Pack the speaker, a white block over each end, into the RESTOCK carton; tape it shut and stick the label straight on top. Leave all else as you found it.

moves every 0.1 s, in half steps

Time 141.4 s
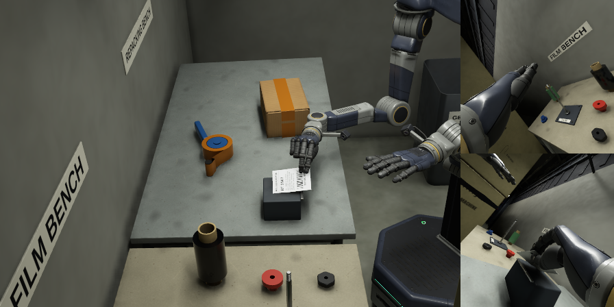C534 R537749591471553420482415450000t515540624i523552625m506551624r490543556l478542551e623755676 L576714516441569458556573540030t556396575i527357597m505347602r483356597l461380589e655752591

R502476501e499476494 L500476503e498476503
R502466501e500464497 L500464503e499464502
R500458503e498458499 L503456502e498458499
R502448501e497456498 L503448502e492454497
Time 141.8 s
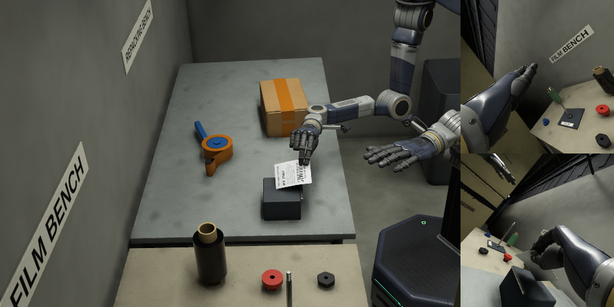C534 R537741590471553420482415450000t515540624i523552625m506551624r490543556l478542551e623748675 L576706517441569458556573540030t556396575i527357597m505347602r483356597l461380589e654745592

R502448501e497458498 L502448501e492456497
R502454501e498458499 L502456501e497458498
R502458501e498458499 L502460501e500460500
R502458501e498458499 L502458501e500458500
